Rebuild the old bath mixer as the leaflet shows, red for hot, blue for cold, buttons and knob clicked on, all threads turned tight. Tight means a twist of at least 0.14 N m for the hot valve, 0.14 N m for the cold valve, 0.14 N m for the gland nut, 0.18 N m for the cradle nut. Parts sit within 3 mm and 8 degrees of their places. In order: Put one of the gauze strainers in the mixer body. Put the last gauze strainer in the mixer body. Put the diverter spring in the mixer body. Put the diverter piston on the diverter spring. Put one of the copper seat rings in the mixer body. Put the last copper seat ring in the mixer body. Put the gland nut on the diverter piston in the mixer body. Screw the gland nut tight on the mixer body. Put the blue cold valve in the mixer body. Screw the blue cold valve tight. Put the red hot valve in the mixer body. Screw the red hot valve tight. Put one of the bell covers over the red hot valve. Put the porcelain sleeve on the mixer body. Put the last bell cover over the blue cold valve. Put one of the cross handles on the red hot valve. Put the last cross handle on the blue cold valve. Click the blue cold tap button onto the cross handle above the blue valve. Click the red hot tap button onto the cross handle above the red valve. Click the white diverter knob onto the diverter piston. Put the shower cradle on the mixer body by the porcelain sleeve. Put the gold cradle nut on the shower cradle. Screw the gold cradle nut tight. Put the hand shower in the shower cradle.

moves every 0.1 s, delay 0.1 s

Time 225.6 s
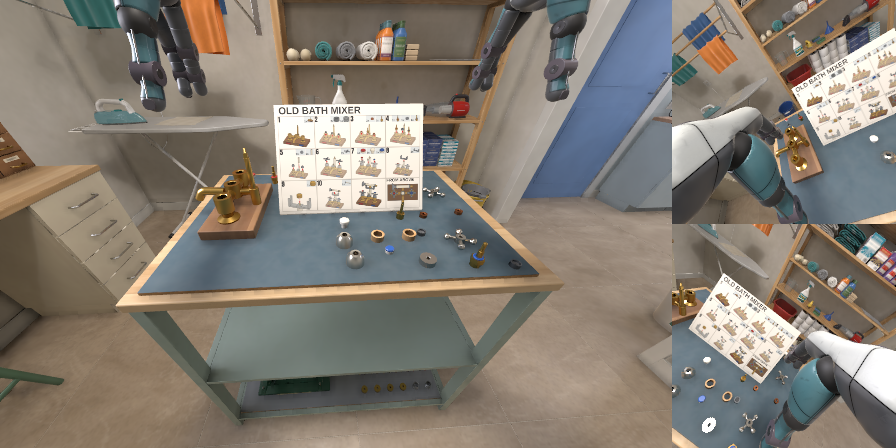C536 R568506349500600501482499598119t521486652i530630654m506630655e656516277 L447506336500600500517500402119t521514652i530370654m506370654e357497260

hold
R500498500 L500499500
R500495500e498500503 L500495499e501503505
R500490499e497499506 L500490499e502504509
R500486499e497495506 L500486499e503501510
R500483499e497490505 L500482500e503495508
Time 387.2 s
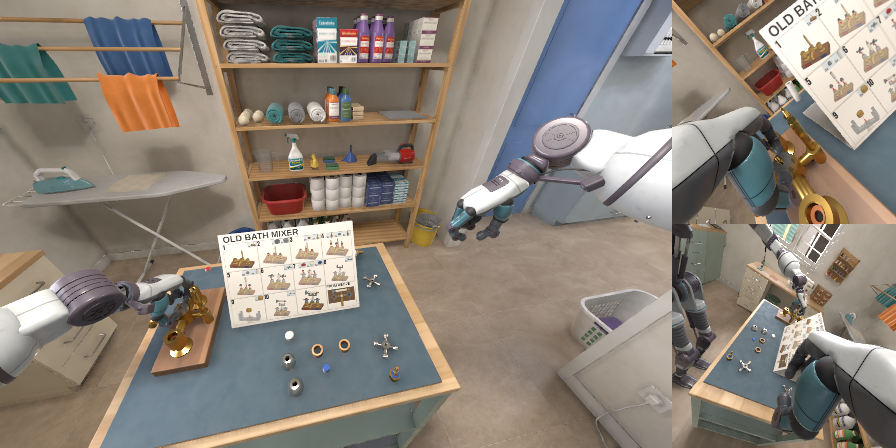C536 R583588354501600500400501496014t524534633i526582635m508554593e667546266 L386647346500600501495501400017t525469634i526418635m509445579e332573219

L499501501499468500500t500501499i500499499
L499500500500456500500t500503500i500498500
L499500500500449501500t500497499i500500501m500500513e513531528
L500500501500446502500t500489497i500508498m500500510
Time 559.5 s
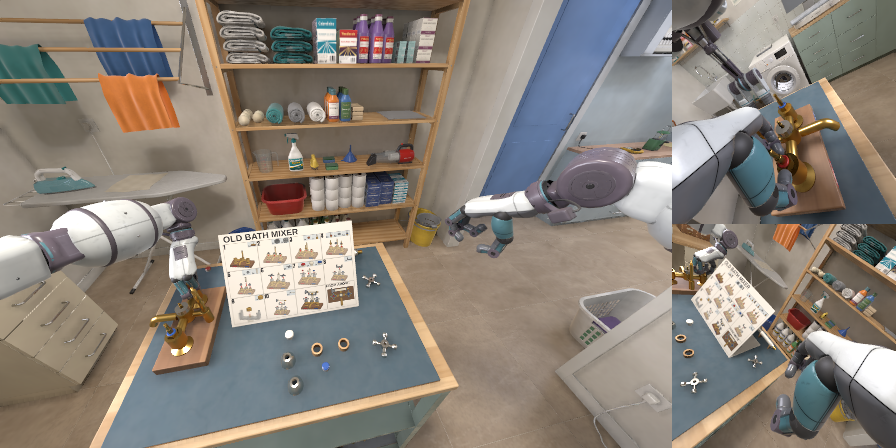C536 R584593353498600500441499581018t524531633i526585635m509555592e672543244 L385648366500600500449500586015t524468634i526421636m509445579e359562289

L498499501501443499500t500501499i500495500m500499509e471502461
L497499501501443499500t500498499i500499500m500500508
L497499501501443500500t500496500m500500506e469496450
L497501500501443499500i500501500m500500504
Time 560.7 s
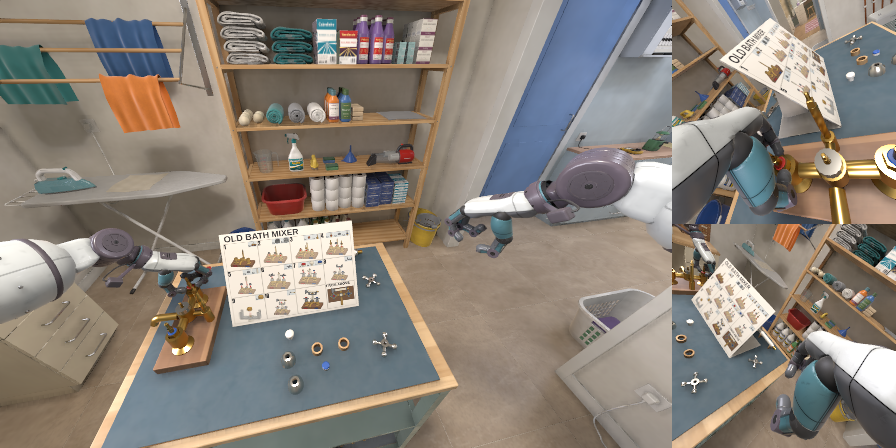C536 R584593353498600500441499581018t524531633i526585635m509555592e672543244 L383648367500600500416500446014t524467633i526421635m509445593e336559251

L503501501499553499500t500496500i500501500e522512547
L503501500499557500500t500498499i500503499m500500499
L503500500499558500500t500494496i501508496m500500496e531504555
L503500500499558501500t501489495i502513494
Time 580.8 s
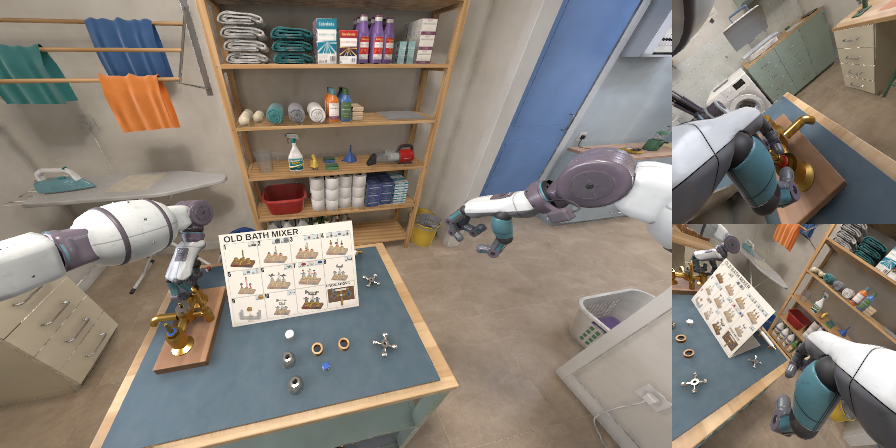C536 R584593353498600500441499581018t524531633i526585635m509555592e672543244 L385649365500600500501500600011t529466633i527422635m509445579e362563292

Lt497505500i499493500m500500507
Lt497501500m500502509
Lt497498500m500500508
L500494500500499500500t498502500i499496500m500500506
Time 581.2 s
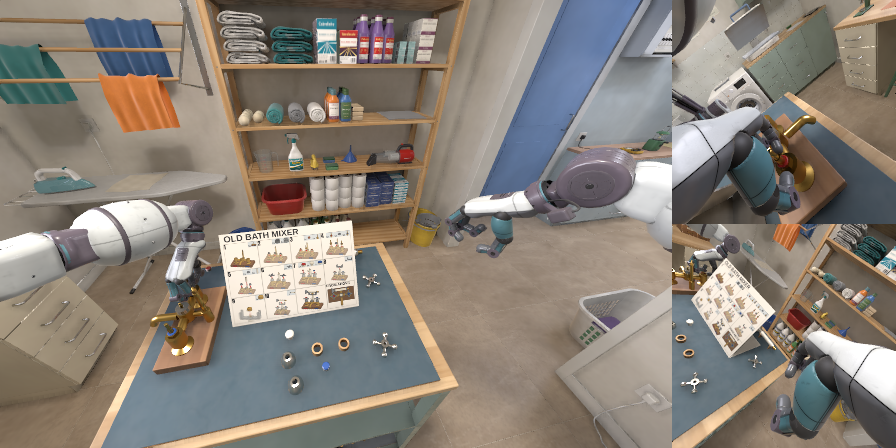C536 R584593353498600500441499581018t524531633i526585635m509555592e672543244 L385649365500600500501500600020t526471633i526415635m509446586e362563292

L500485500500498500500t499506500i499493500m500499504
L500472498500495500500
L500461496500492500500e491475494
L502458486500489500500t500501500e485468487
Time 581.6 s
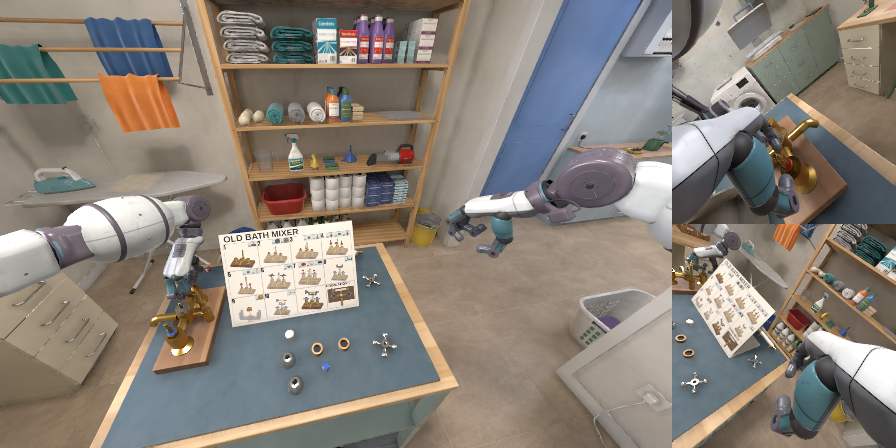C536 R584593353498600500441499581018t524531633i526585635m509555592e672543244 L385643365500600500497500600027t524475633i525408635m509446592e360561291

L507463470500486500500m500500501e476474474
L510476454499485499500e470487461
L511487446499485499500e468495455
L511495444499485499500e470498453
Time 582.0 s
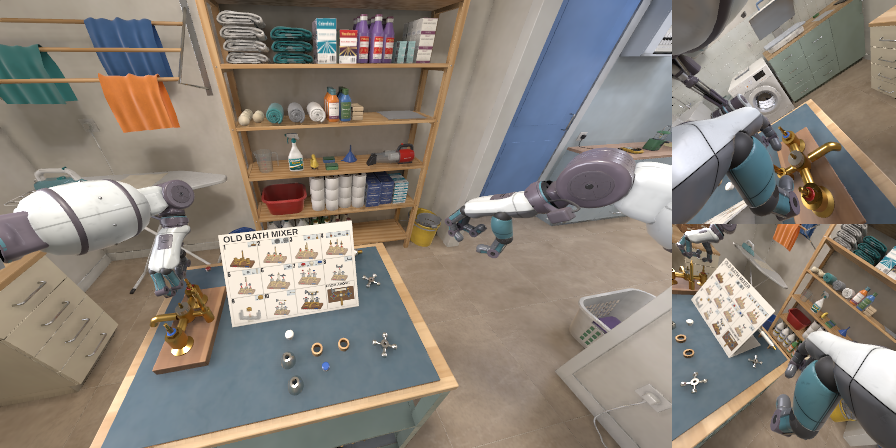C536 R584593353498600500441499581018t524531633i526585635m509555592e671543244 L387629354499600501480499598029t524476633i525407635m509446593e351551281

L512501443499485499500e473501452
L513502444499485499500e476501451
L514503444499485499500e478501451
L518507444499485498500e481503453
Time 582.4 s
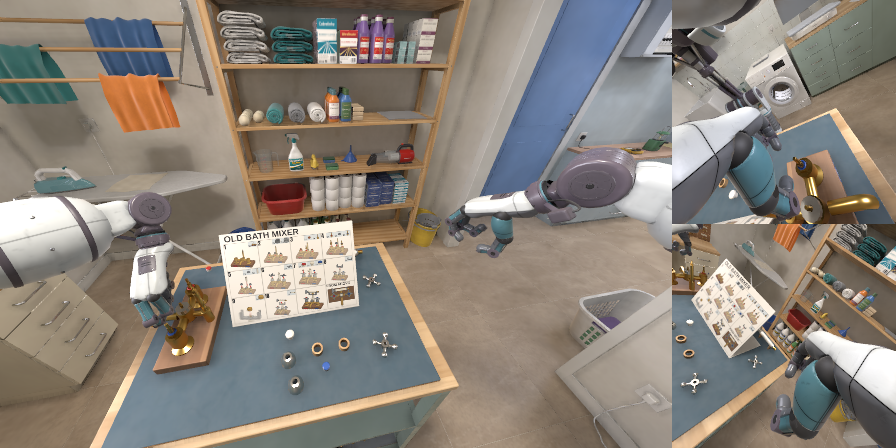C536 R584593353498600500441499581018t524531633i526585635m509555592e672543244 L392628332499600501460498592029t524476633i525407635m509446593e340550262

L522507446499485498500e484507453
L528505451499483498500
L535507456499482499500
L543509464499481499500
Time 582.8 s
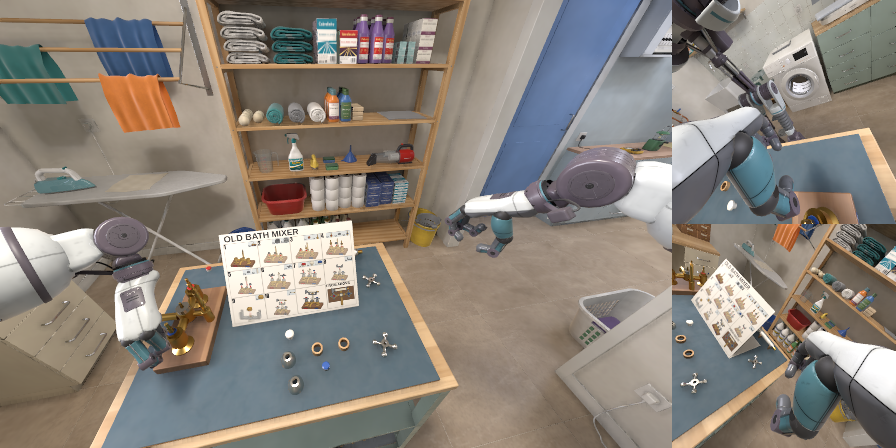C536 R584593354498600500441499581018t524531633i526585635m509555592e672543244 L401630311499600501441499581029t524476633i525407635m509446593e333552244

L550507474500481499500
L555507485500482498500e500504502
L557507495500483498500e503505514
L557506503500484498500e507507524
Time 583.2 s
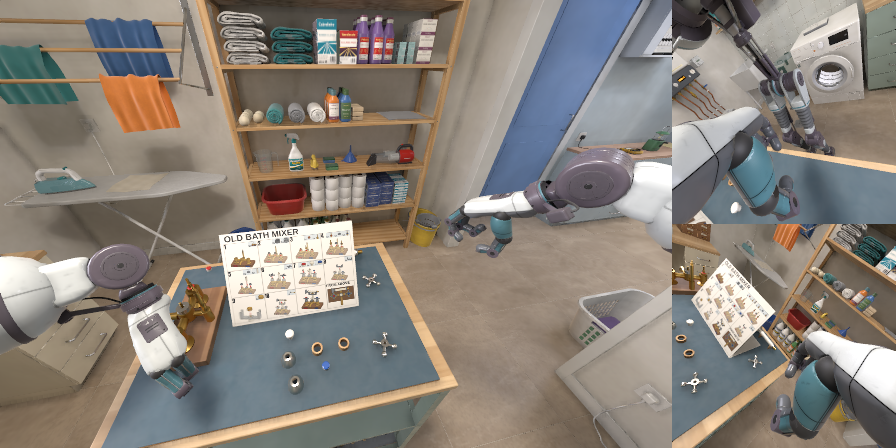C536 R584593354498600500441499581018t524531633i526585635m509555592e672543244 L420633299499600501422498563029t524476633i525407635m509446593e332554239

L557505509500485498500e510508530
L557507512500485498500e512509536
L557508514500485498500e514510539
L556510515501486499500e516512539
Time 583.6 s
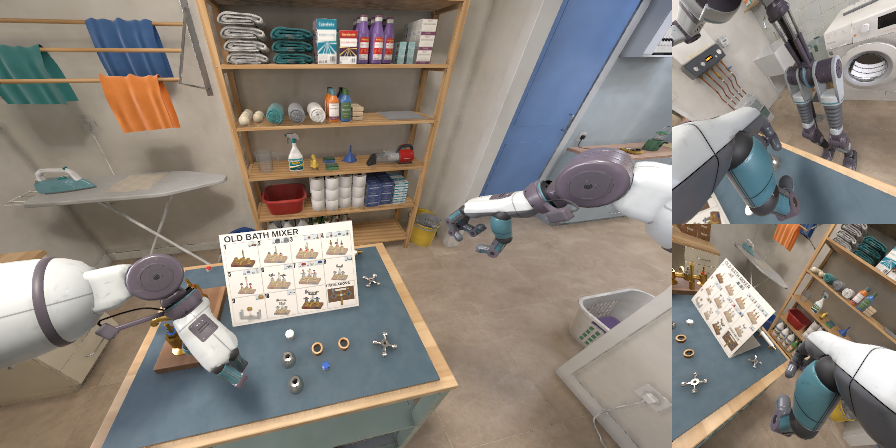C536 R584593354498600500441499581018t524531633i526585635m509555592e672543244 L440635301499600500412499547029t524476633i525407635m509446593e336557251

L555512515502486499500e519511539
L553519514501485498500e521514537
L549528512501484498500e521518534
L537536509501485499500
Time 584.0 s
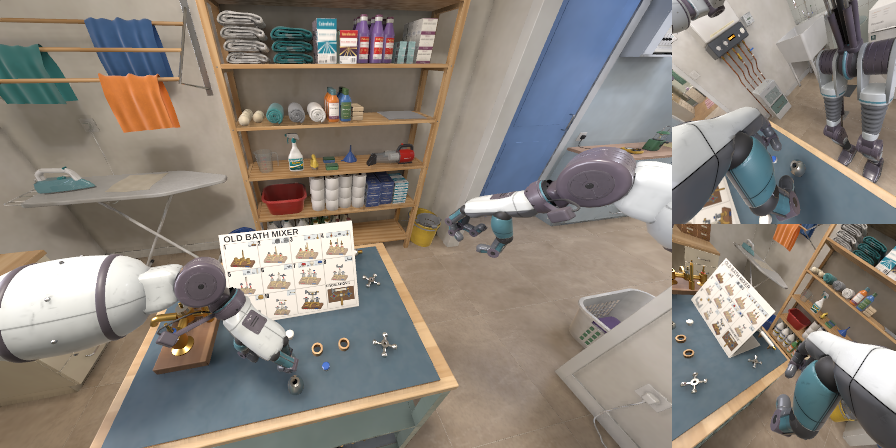C536 R584593353498600500441499581018t524531633i526585635m509555592e672543244 L464641307499600499403499526029t524476633i525407635m509446593e344561268

L522541505501488499500
L510541502501491499500
L503535500502494499500
L501525499502496499500e501511497
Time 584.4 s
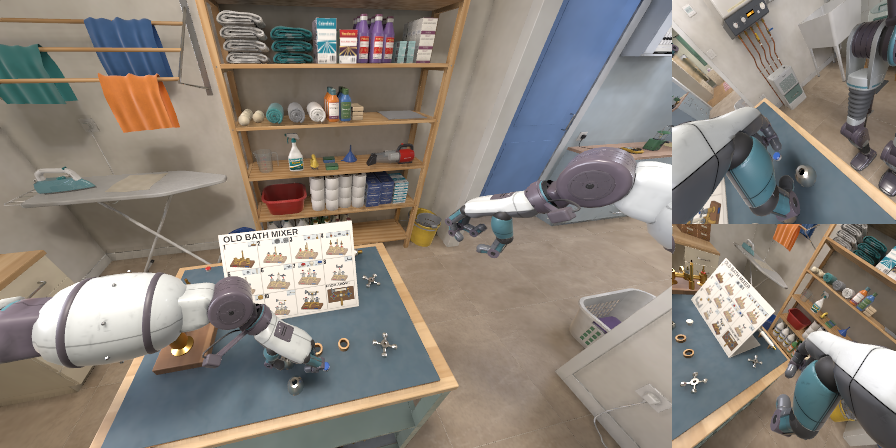C536 R584593353498600500441499581018t524531633i526585635m509555592e672543244 L475656310499600499400499509029t524476633i525407635m509446593e350570274

L500516500501497499500
L501508501
L500504500
hold
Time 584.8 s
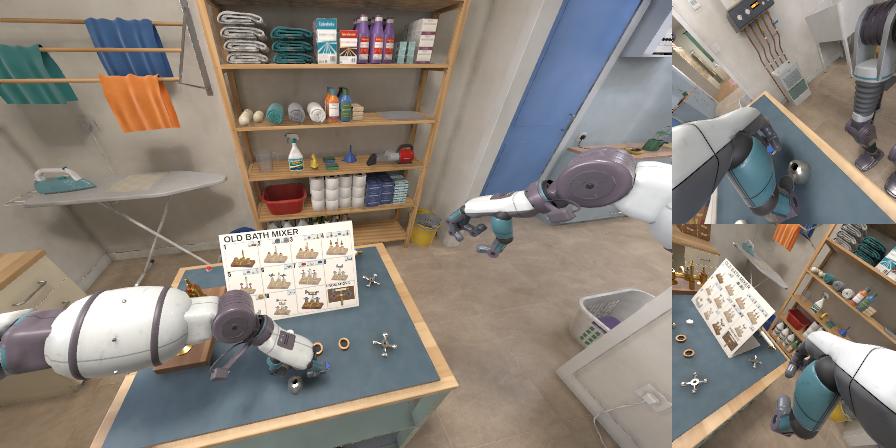C536 R584593353498600500441499581018t524531633i526585635m509555592e672543244 L475663310500600500400500504029t524476633i525407635m509446593e350573274

hold
hold
L498509495
L497518491
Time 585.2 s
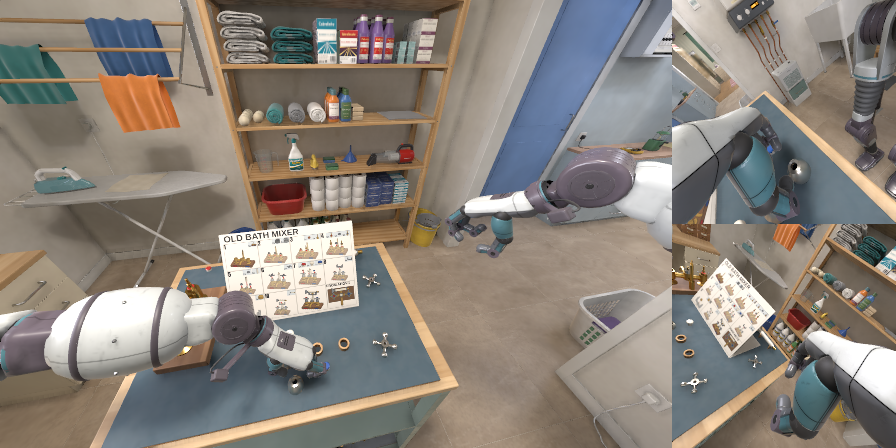C536 R584593353498600500441499581018t524531633i526585635m509555592e672543244 L475664310500600500400500504029t524476633i525407635m509446593e350573274

L498524492
L499522497
L500517499
L500511500
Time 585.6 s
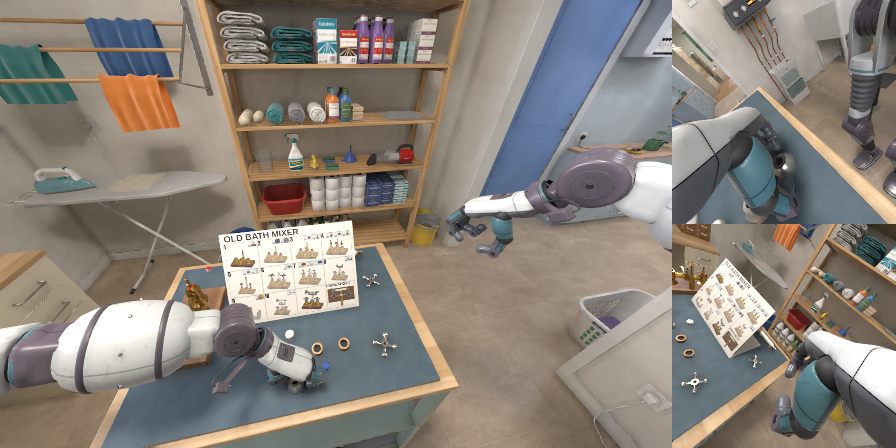C536 R584593353498600500441499581018t524531633i526585635m509555592e672543244 L474671307500600500400500504029t524476633i525407635m509446593e351577272

hold
L499503500
hold
hold
L499501500t500497500i500503501
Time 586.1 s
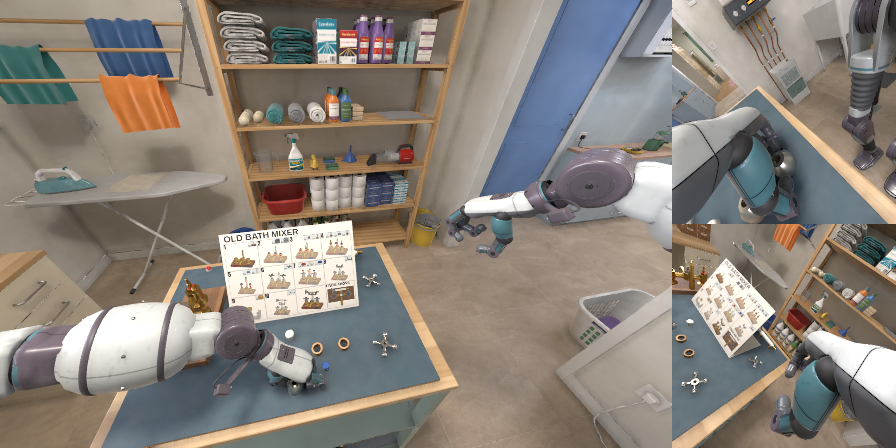C536 R584593353498600500441499581018t524531633i526585635m509555592e672543244 L474674307501600500400501504029t524476633i525408634m509446593e351579272

L499500500t500493500i501506501
Lt500490500i501510501
Lt500489500i501511501
L500500500t500495500i499500500
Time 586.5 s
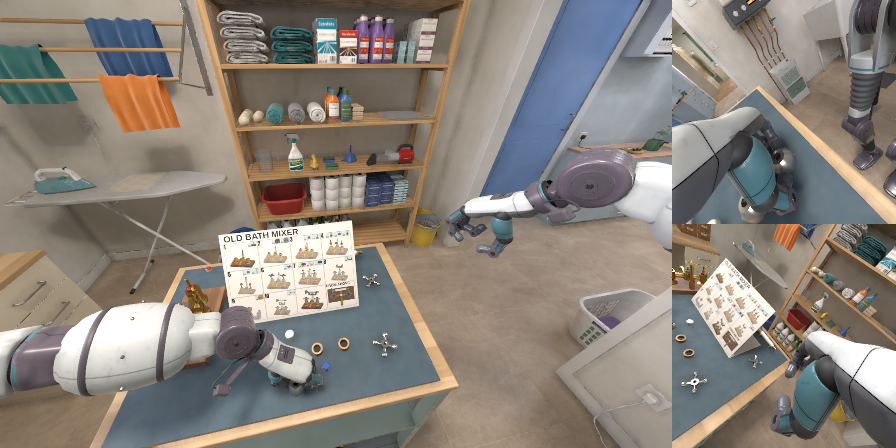C536 R584593353498600500441499581018t524531633i526585635m509555592e672543244 L474673307501600500400501504019t524470634i525414635m509446593e351579272

Lt500501499i500501499m500500499
Lt501499497i501504497m500500496
Lt501497497i501508497
Li501507498m500500496
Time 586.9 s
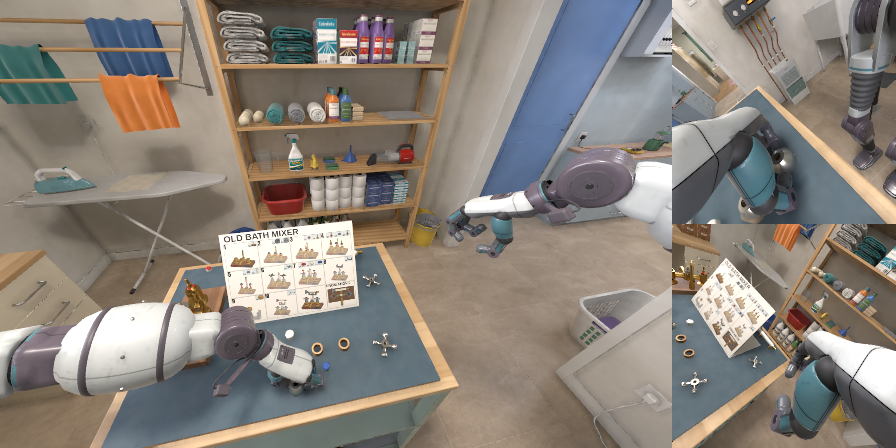C536 R584593353498600500441499581018t524531633i526585635m509555592e672543244 L474673307500600500400500504020t524470633i525414635m509446592e351579272

L500497501t500497500i501504500m500500496
L500492500t499498500i500503500m500500496
L500484500m500500496e497489500
L500476500t500498499m500500496e496485500
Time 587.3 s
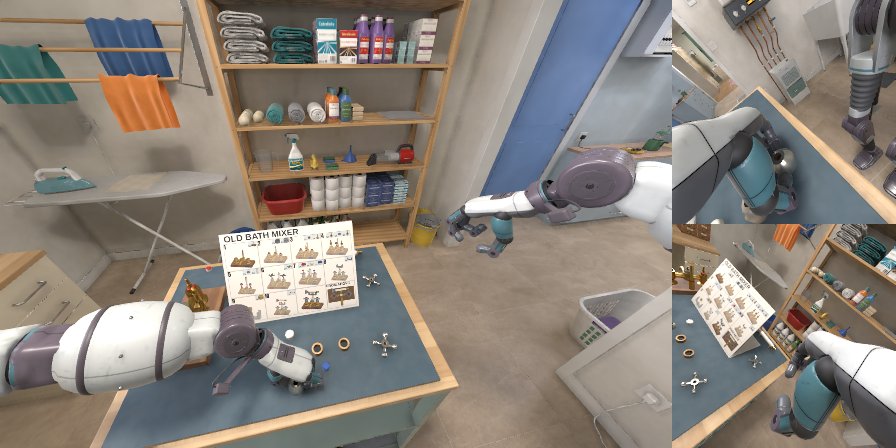C536 R584593353498600500441499581018t524531633i526585635m509555592e672543244 L474672307500600500400500504019t524470633i525415635m509446586e351578272

L498466503m500500496e494481499
L495457507500499500500e492478497
L489455517i501504499m500499498
L481459528t500497499i501505499m500499498
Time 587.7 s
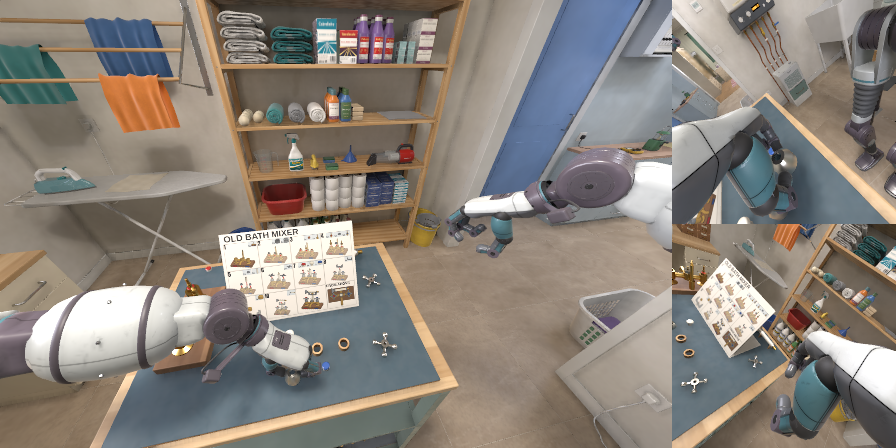C536 R584593353498600500441499581018t524531633i526585635m509555592e672543244 L473657309500600501400500503019t524470633i525415635m509446581e348571271

L475468539t500496498i501506498m500499498
L471475545499499500500t500495498
L469481547t500494498i501507498e499488502
L468484548e501490504
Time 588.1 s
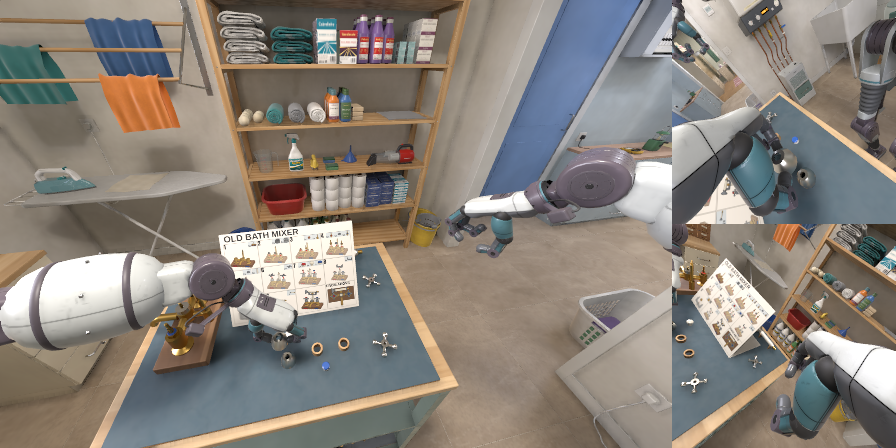C536 R584593353498600500441499581018t524531633i526585635m509555592e672543244 L463644325501600500400501502019t524470633i525415635m509445579e345563269

L467486547t500495498i501506498m500500499e501492504
L464486545500499501500t500494498i501507498e501494503
L460487541e500495501
L457486538e499495499
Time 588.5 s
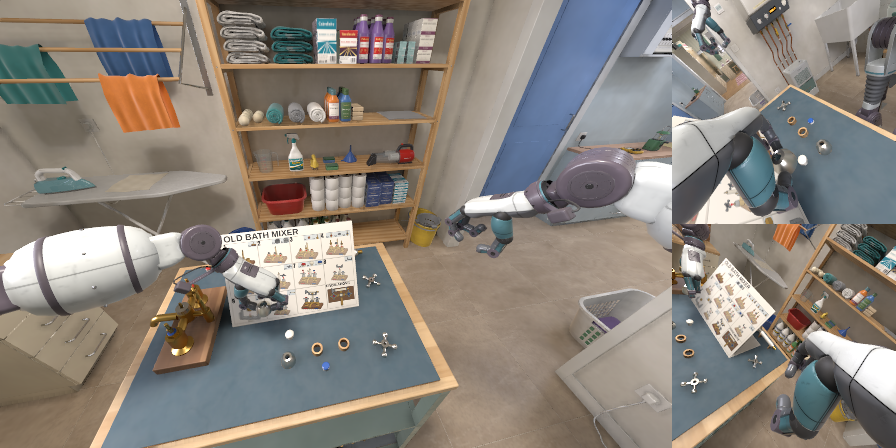C536 R584593353498600500441499581018t524531633i526585635m509555592e672543244 L449638344501600500400501502019t524470633i525415635m509445579e345560270

L453486533i501507497e497494496
L451486528500499501500e496494494
L448487523e495494492
L446486519500499501500e494494490
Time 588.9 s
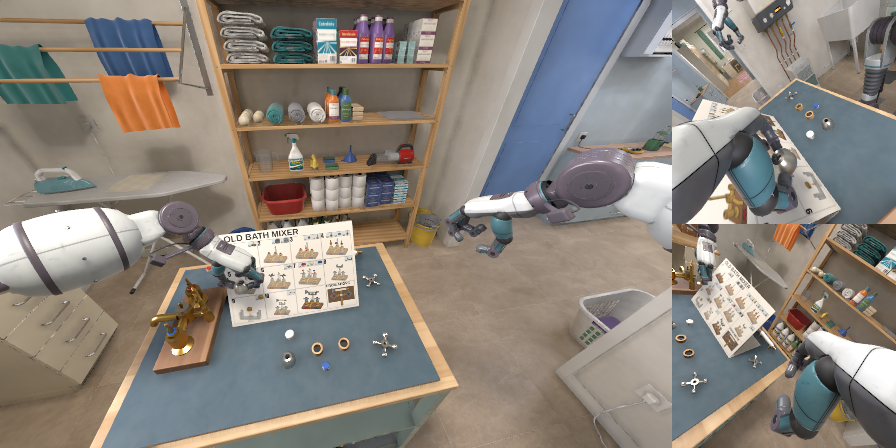C536 R584593353498600500441499581018t524531633i526585635m509555592e672543244 L430632357501600500400501501019t524470634i525416635m509445578e345558269

L444487514e493494489
L444487510500499500500e493494488
L443488508e494494489
L442490508500499501500e495495490
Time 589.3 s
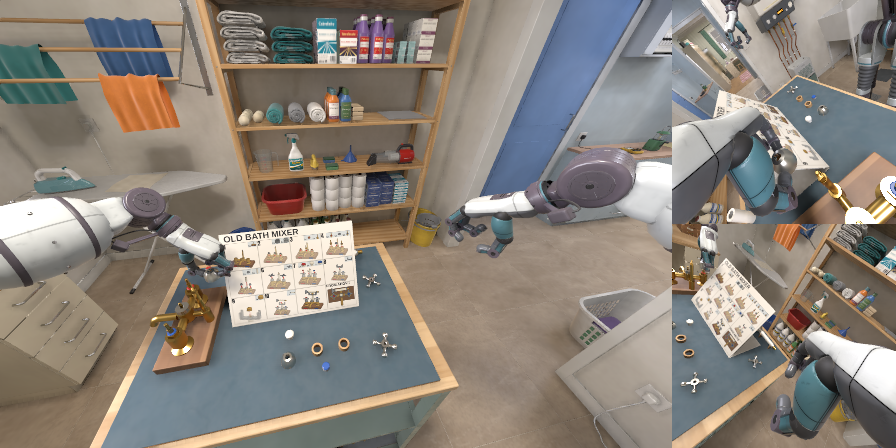C536 R584593353498600500441499581018t524531633i526585635m509555592e672543244 L407626362501600500400501500019t524470634i525416635m509445578e342556265

L445496507e497498495
L451505506e499501498
L464513505
L481521503499499501500
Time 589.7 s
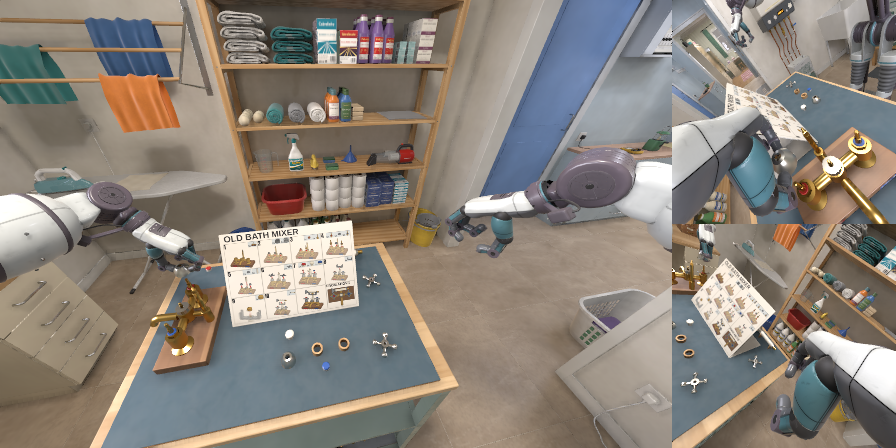C536 R584593353498600500441499581018t524531633i526585635m509555592e672543244 L386626365501600501400501499019t524470634i525416635m509445578e340555262

L495522501
L500516500
L501507500
hold
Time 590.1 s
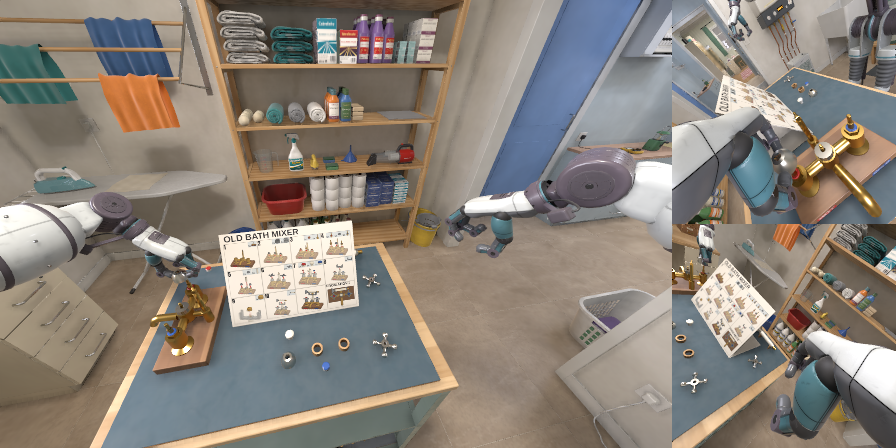C536 R584593353498600500441499581018t524531633i526585635m509555592e672543244 L383633366501600500400501498019t524470634i525416635m509445578e341558262

hold
hold
hold
L501502502
L502503505
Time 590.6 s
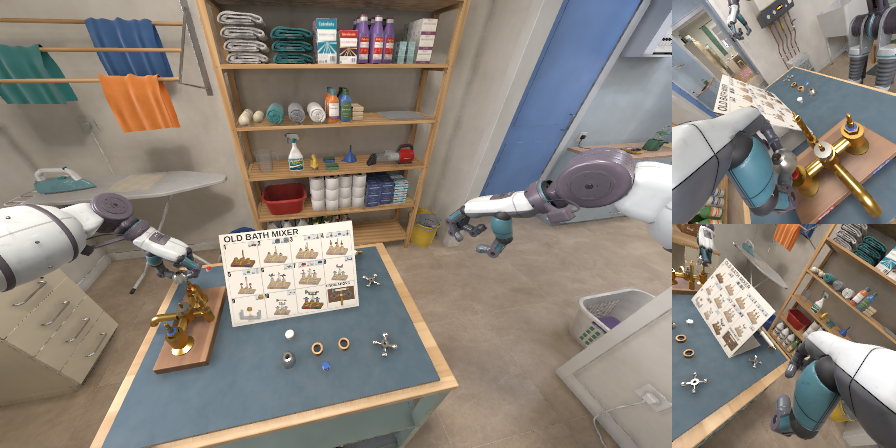C536 R584593353498600500441499581018t524531633i526585635m509555592e672543244 L383633366500600500400500498019t524470634i525416635m509445578e341559262

L502505506
L502505506
L501510503
L501515501
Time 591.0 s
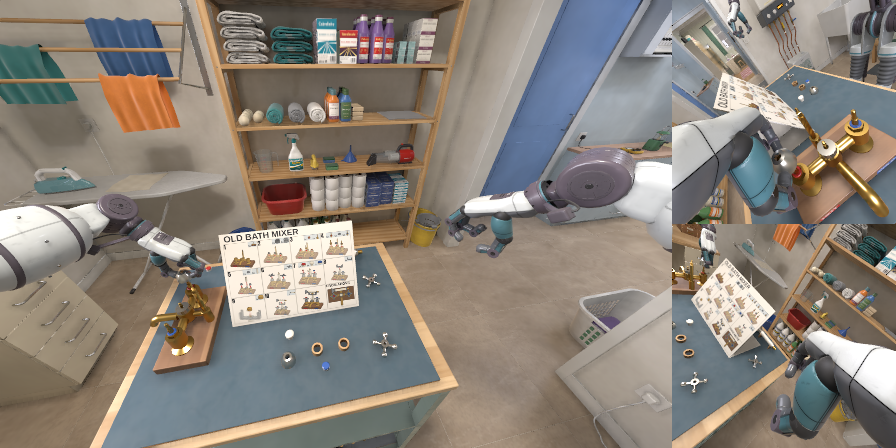C536 R584593353498600500441499581018t524531633i526585635m509555592e672543244 L384635368500600500400500499019t524470634i525416635m509445578e342560265

L500518499e501505502
L500517500501500500500e501503502
L500511500
L500507500
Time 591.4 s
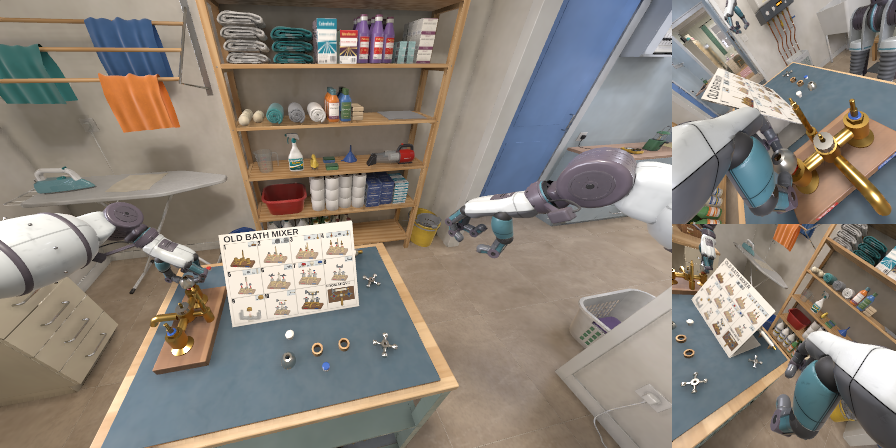C536 R584593353498600500441499581018t524531633i526585635m509555592e672543244 L384641368500600500400500498019t524470634i525416635m509445578e343561265

L500504500
L500503500
hold
L500501500
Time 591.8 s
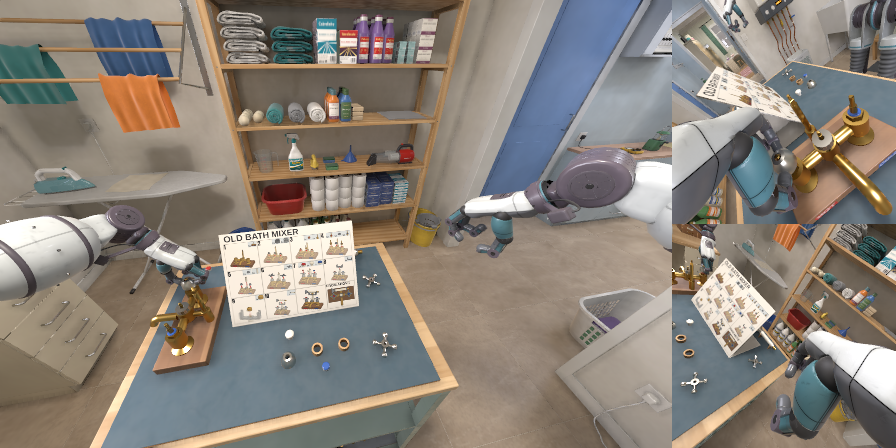C536 R584593353498600500441499581018t524531633i526585635m509555592e672543244 L384644368500600500400500498019t524470634i525416635m509445578e343562266

hold
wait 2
L501507500
L501514500
L500516499
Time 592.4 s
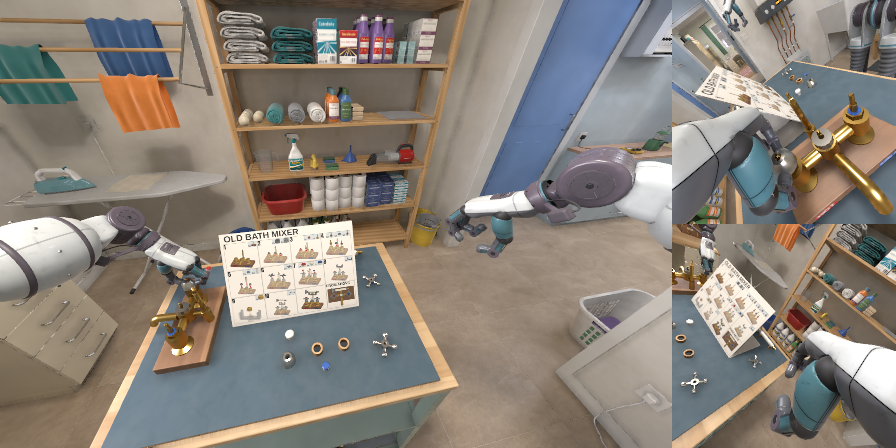C536 R584593353498600500441499581018t524531633i526585635m509555592e672543244 L384646368500600501400500498019t524470634i525416635m509445578e343563266

L499510500
hold
L500501500
hold
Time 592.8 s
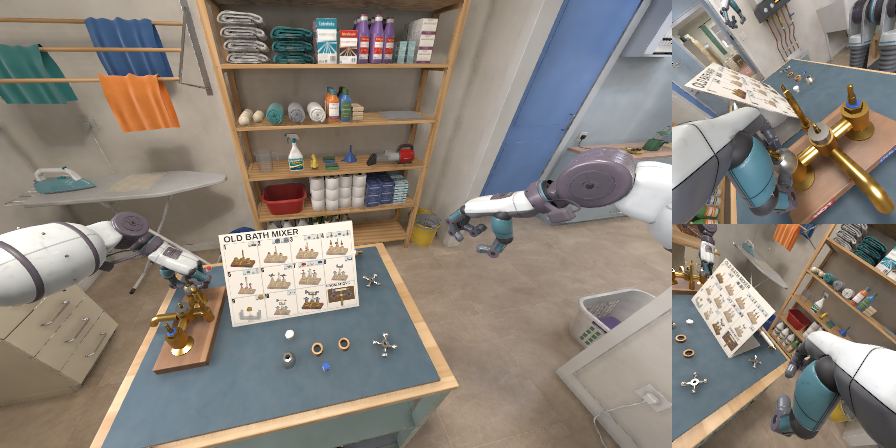C536 R584593353498600500441499581018t524531633i526585635m509555592e672543244 L384649368500600500400500499019t524470634i525416635m509445578e344565266

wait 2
Lt501497499i501504499
L500501500500499500500t500500501i500501500
L500501500500498500500t500501500i500499500
L500501500500498500500
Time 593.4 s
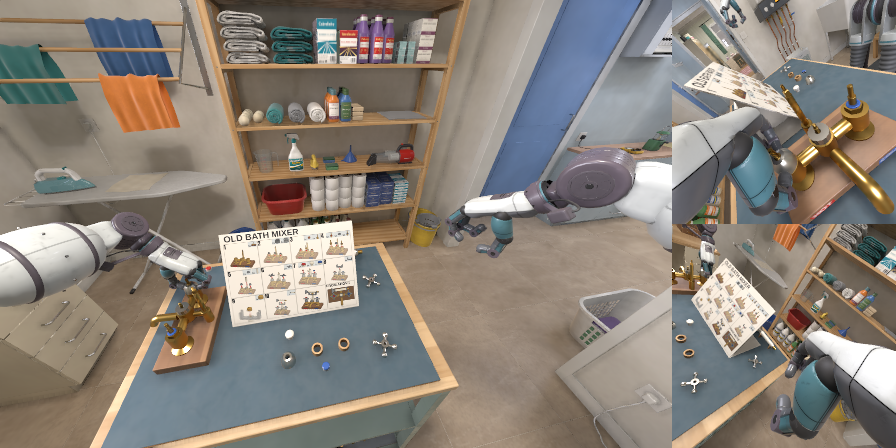C536 R584593353498600500441499581018t524531633i526585635m509555592e672543244 L384649368500600500400500498020t524470634i525415635m509445578e344565266

Lt500501500i500499500
L500500500500499500500t500502500i500499500
Lt500506500i499495500m500500501
L500500500t500506500i499493500m500501507
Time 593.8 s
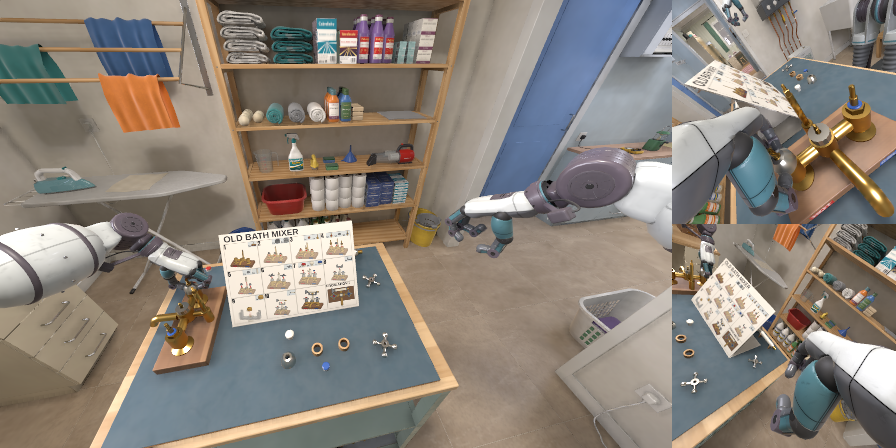C536 R584593353498600500441499581018t524531633i526585635m509555592e672543244 L384649368500600500400500496023t524472634i525413635m509445578e344565266

Lt500503500i499496500m500502509
L500497500t500496499i500504500m499501513
L500488500i500505500
L500477501500499500500t500496500i500505500m500499505
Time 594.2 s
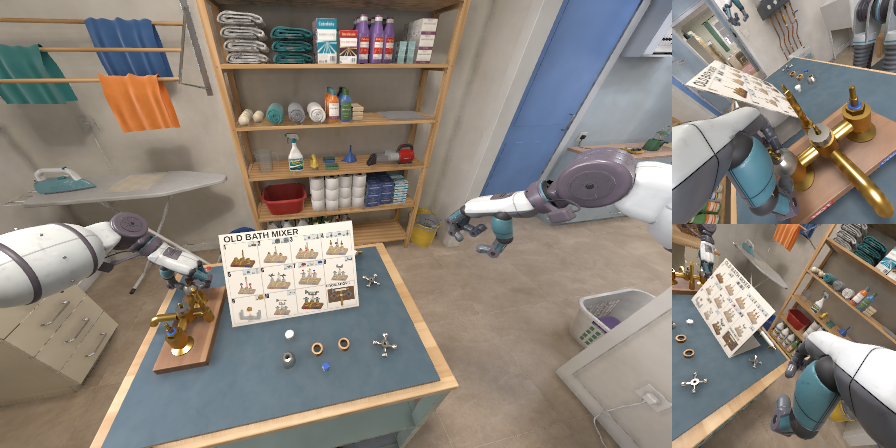C536 R584593353498600500441499581018t524531633i526585635m509555592e672543244 L384649368500600500400500496025t524474633i525411635m508447590e344565266

L500465502500498500500t500498500i500500501e496484496
L499459507500497500500i500502500m500500499e497481500
L496459519500496500500i500501500m500499500e503484510
L494470533499496500500t500501500m500500501e512492524
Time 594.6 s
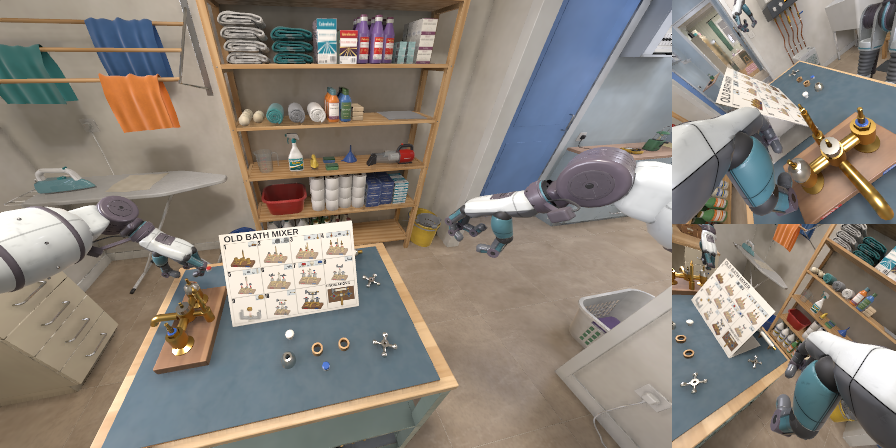C536 R584593353498600500441499581018t524531633i526585635m509555592e672543244 L383634370500600501400500493021t524471633i525414635m508446592e342559265

L492485546499495500500t501497500i501504499m500500499e520498537
L493501553500495500500t500498500i500501500m500501500e528504545
L495511554500495500500i500502500m500500499e534508548
L500511554501495501500i500498500m500500501e538508549
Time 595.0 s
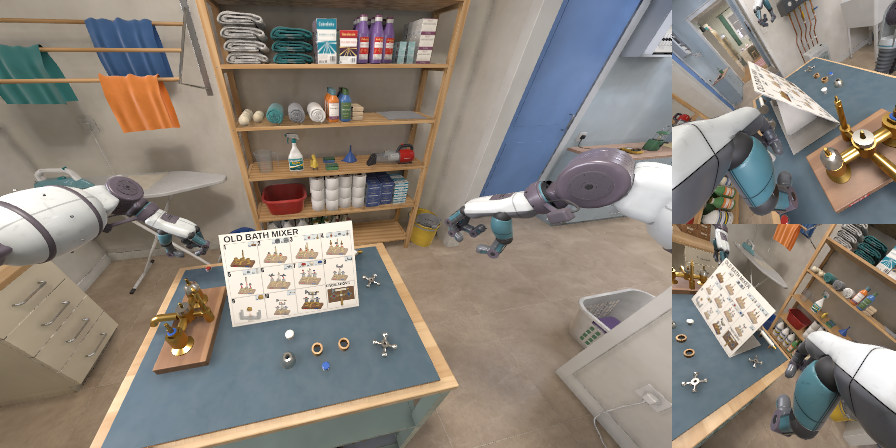C536 R584593353498600500441499581018t524531633i526585635m509555592e672543244 L380630388501600500401501486018t524469633i526416635m509446592e350558277

L511514550500495501500e541510547
L523516545501494501500e540510542
L534515539501494501500e535508532
L542513532501495502500e529506524
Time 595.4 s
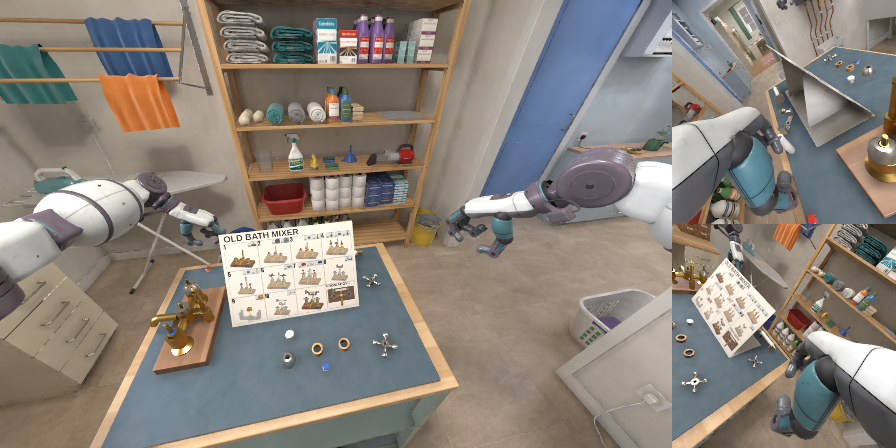C536 R584593353498600500441499581018t524531633i526585635m509555592e672543244 L386635407502600499402502478019t524469633i526415635m509446593e366562296

L548517524501496502500e523508518
L548516521501496501500e518508514
L544514518501496500500e517507512
L537518514501496500500e517509510
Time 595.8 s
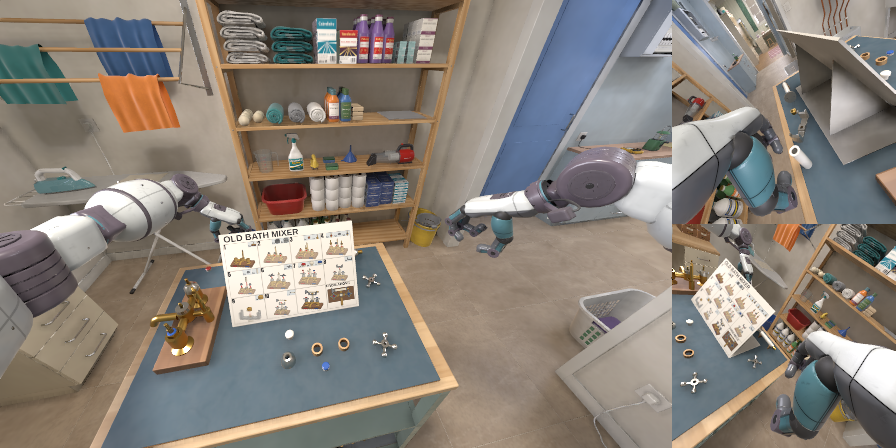C536 R584593353498600500441499581018t524531633i526585635m509555592e672543244 L404640417501600500404500473019t524469633i526414635m509446593e377565305

L524520510e513510506
L513519505
L504519500
L501509500
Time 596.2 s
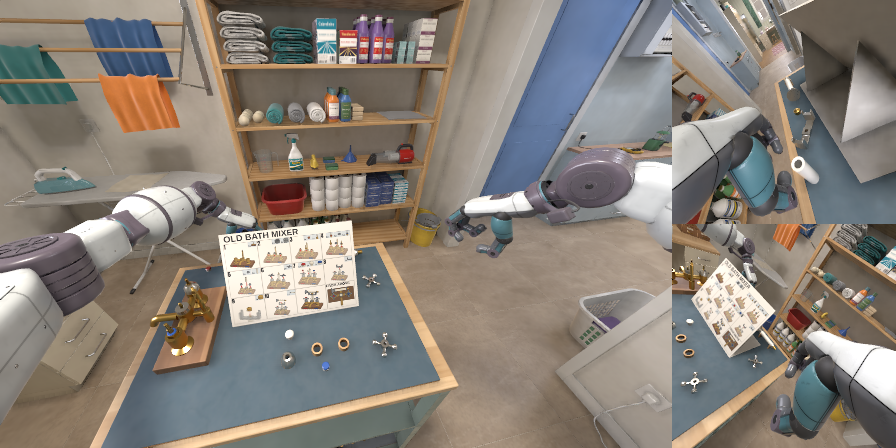C536 R584593353498600500441499581018t524531633i526585635m509555592e672543244 L413648421500600500405500470019t524469633i526414635m509446593e384569309

hold
hold
L501501500
hold
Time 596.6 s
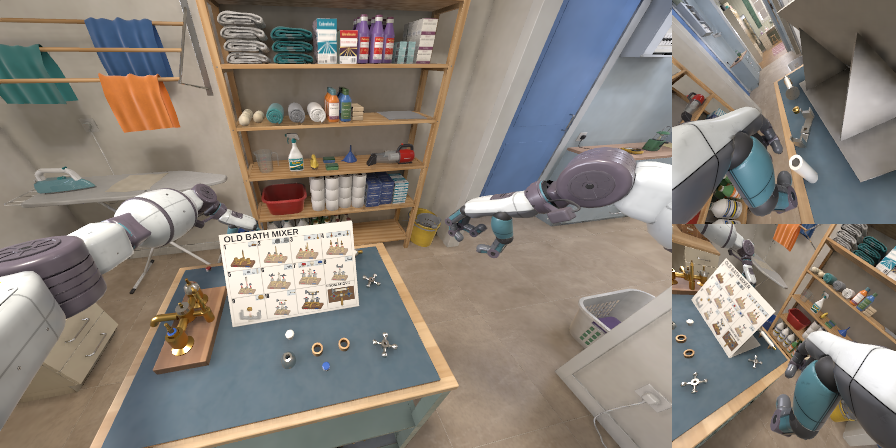C536 R584593353498600500441499581018t524531633i526585635m509555592e672543244 L414649421500600500405501470019t524469633i526414635m509446593e384570309

hold
L502505495
L505511489
L505517488
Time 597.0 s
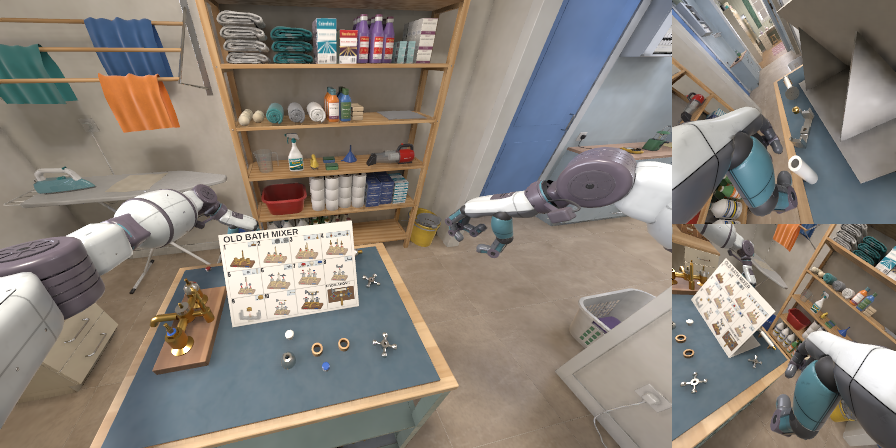C536 R584593353498600500441499581018t524531633i526585635m509555592e672543244 L414650420500600500405500470019t524469633i526414635m509446593e383570308

L502520493
L501517498
L501513500t501497500i500502500m500500498
L500507500t500498500m500499500
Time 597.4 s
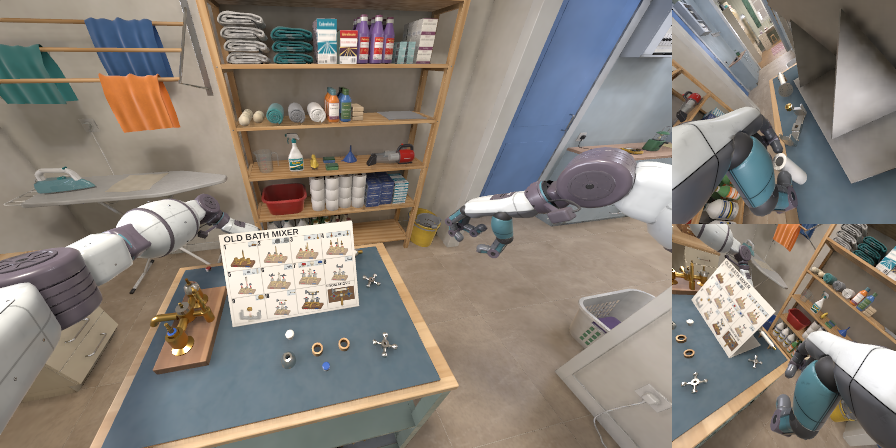C536 R584593353498600500441499581018t524531633i526585635m509555592e672543244 L415657417501600500405501470019t524469633i526414635m509446593e382574306

Li500501500m500500499
Lt500497499i500503499m500500498
Lt500496499i500503499m500501496
Lt500500501i500501500m500500501
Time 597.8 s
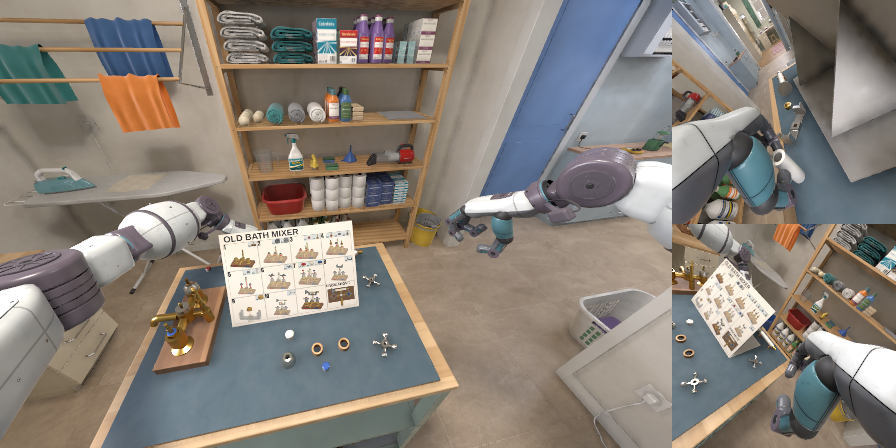C536 R584593353498600500441499581018t524531633i526585635m509555592e672543244 L415659417500600500405501470014t524466633i526417634m509446591e382575306

Lt500498501i500503501
Lt500498501i500503501
Lt500497500i500504501
Lt500497500i501505501
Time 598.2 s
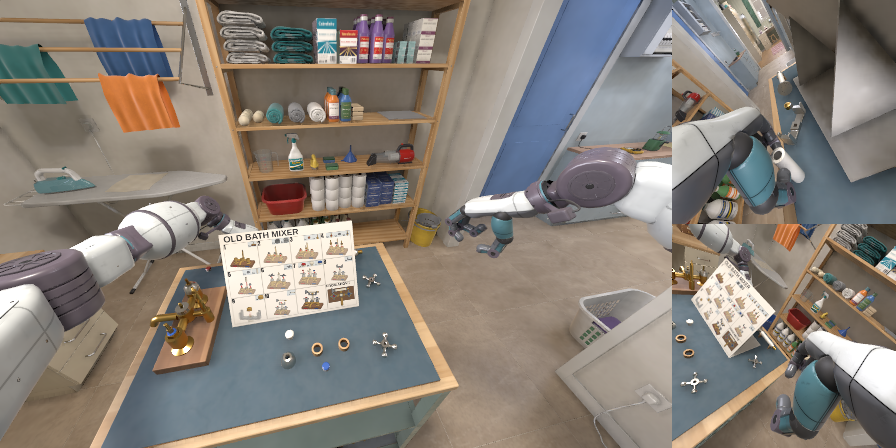C536 R584593353498600500441499581018t524531633i526585635m509555592e672543244 L415659417500600500405501470011t524464634i526420635m509446592e382575306

Lt500501499i500501499
Lt500499498i500502498m500500498
Lt501496497i501503497m500501496
Lt501495498i501504498
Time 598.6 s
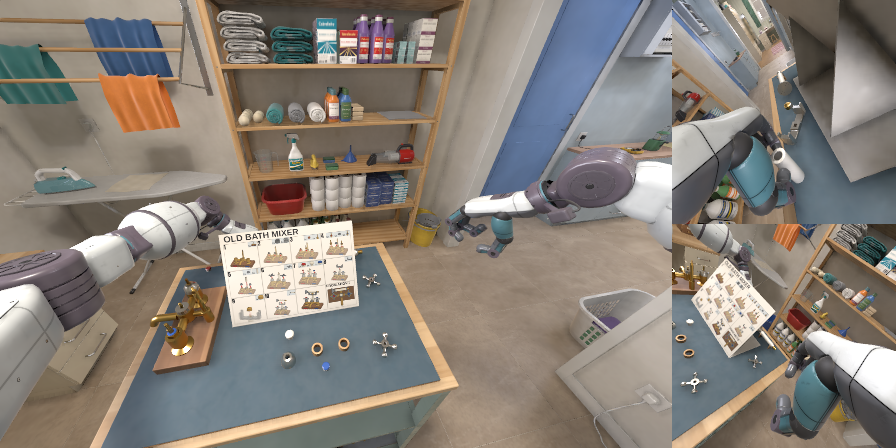C536 R584593353498600500441499581018t524531633i526585635m509555592e672543244 L415659417500600500405501470010t524464633i526422635m509445592e382575306

Lt501495499i501505499m500500496
Lm500500496
Lt500495499m500500496
Lt501494498i501505498m500500496
